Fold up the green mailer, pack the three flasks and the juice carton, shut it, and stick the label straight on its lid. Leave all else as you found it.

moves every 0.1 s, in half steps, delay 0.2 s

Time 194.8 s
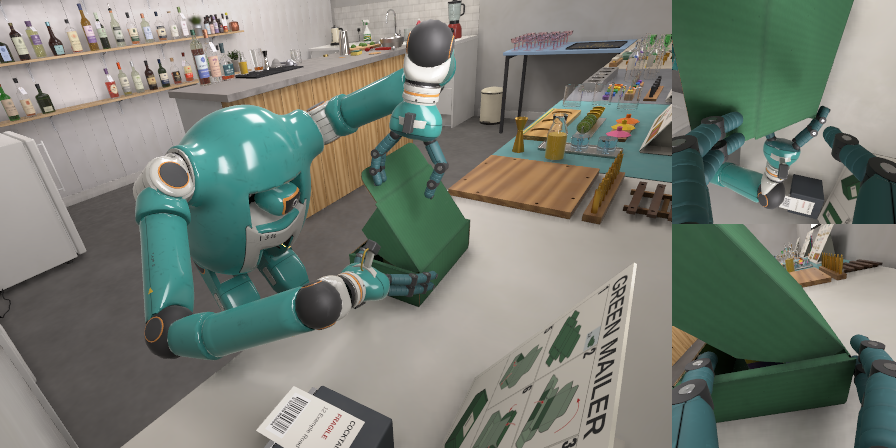C528 R517614412559527576576513436126t500423645i512574647m488574647e413621384 L525575421480598500584517449080t500549646i512452647m488452647e547541490

Rt500503501 L467514525500510498500e509498517
Rt500503501 L469518523498504498500e511500521
Rt500503501 L473522522e510502517
Rt500503501 L475528520498500498500i500497499
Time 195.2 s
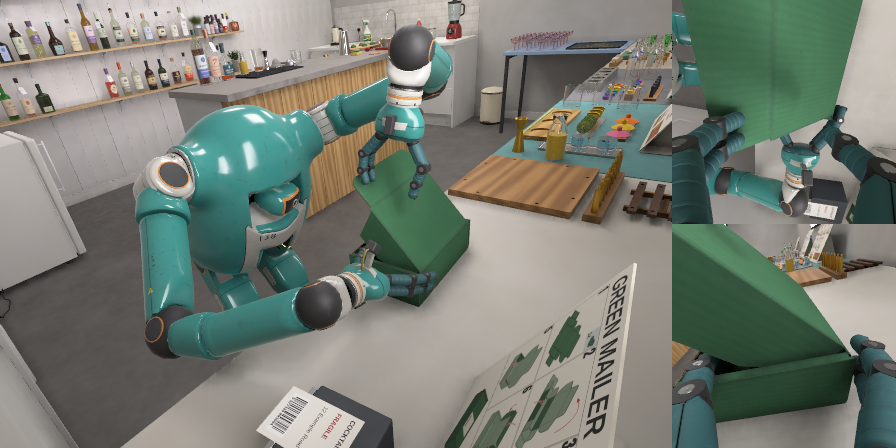C528 R517614412559527576576513436126t500424645i512574647m488574647e413621384 L518576425482598501579516441079t500549646i512453647m488452647e548541493

L480528515i500496499
L489516508
Rt500503501 L496508503i500494500
L500504500
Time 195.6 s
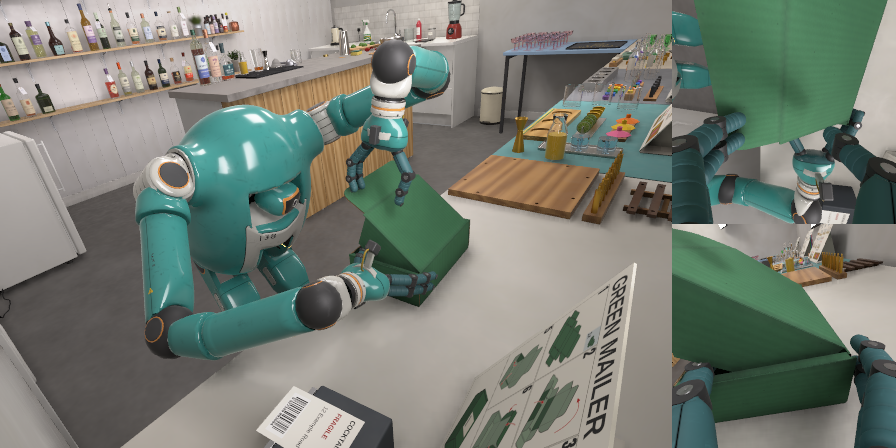C528 R517614412559527576576513436126t500425645i512574647m488574647e413621384 L513582429483599500579513440078t500549646i512455646m488452647e551542496

Li500493501
L498508500500500498500
Rt500503502 L491524505495500495500i500493501
L489540508493500491500
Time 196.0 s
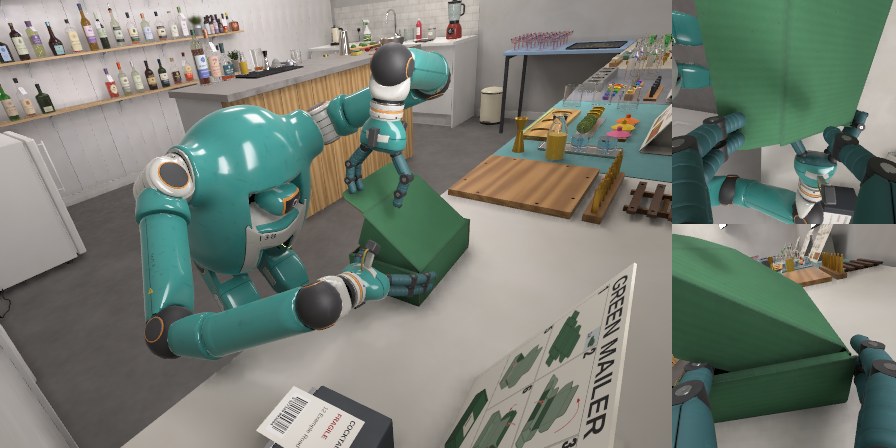C528 R517614413559527576576513436126t500425645i512574647m488574647e413621384 L513582430483598500579514440079t500549646i512454646m488452647e551542496

R502506500 L494548503495500493500i500494500
Rt500505502 L504548497495498495500
Rt500505502 L513546490495498495500
L522542483495500495500i500498501
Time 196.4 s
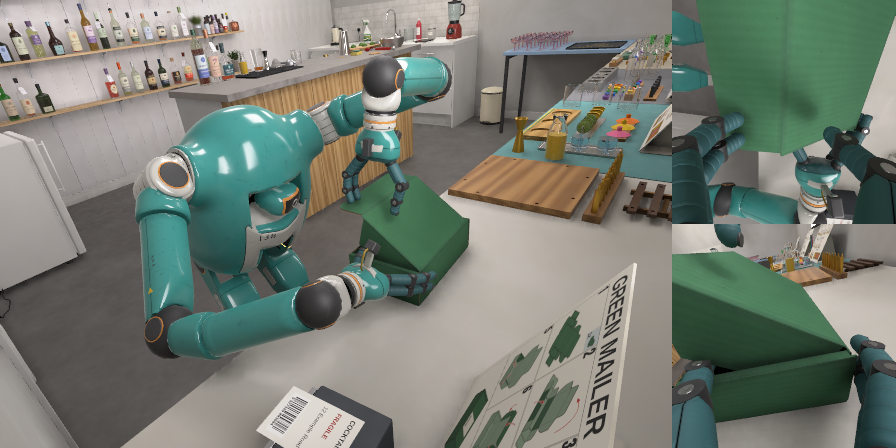C528 R517614413559527576576513436126t500424645i512574647m488574647e413621384 L511589431487599497579509440080t500549646i512452646m488452647e552544497

L529536478495500493500i500500501
L531526477495500491500i500502501m500502501
L520516485i500505501m500504501
Rt500504501 Li500506501m500506501
